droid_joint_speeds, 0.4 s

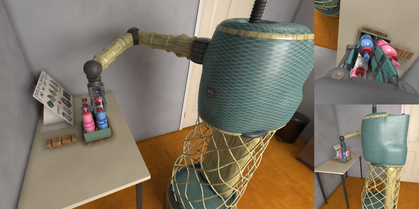R joints 93 71 77 117 86 80 -39, 627 -388 209, 0 1 -100, 100 -9 0, 40. Torso joints 735. Base. Camera 743 433 737, -44 -72 -54, -87 49 5

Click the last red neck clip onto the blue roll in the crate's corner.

[0.09, 0.01, 0.03, 0.02, 0.07, 0.09, 0.00, 0.64, 0.001, 0.000, 0.000, 0.000]
